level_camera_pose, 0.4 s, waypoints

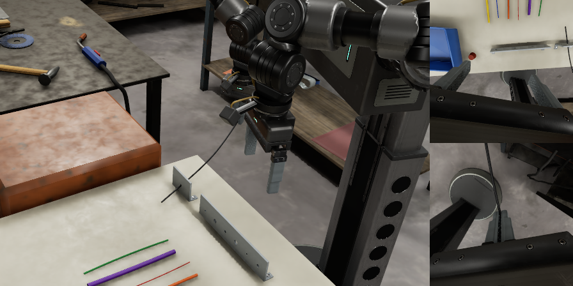R 133 817 1346, 0 100 -2, -93 0 38, 3. L 135 613 844, 0 100 0, -29 0 96, 110. Camera 1747, 4 56 83, 100 -8 0
R533704587500600498407500538003 L534653461500600500471500596110

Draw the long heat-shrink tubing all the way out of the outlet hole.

R521699607500600493401501513000
